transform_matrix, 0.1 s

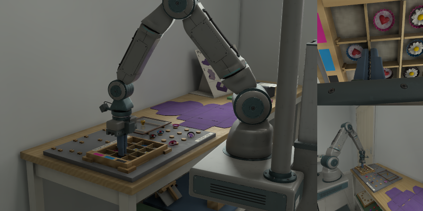R 473 111 847, 0 0 -100, -11 -99 0, 2. Base. Camera -314 1274 1374, 47 -85 -25, -87 -48 0
matrix: 0.994 -0.106 0.000 0.473 -0.106 -0.994 -0.001 0.111 0.000 0.001 -1.000 0.847; gripper: 0.002
base: 0.000 0.000 0.000

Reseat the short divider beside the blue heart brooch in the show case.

matrix: 0.994 -0.106 0.000 0.473 -0.106 -0.994 -0.001 0.111 0.000 0.001 -1.000 0.851
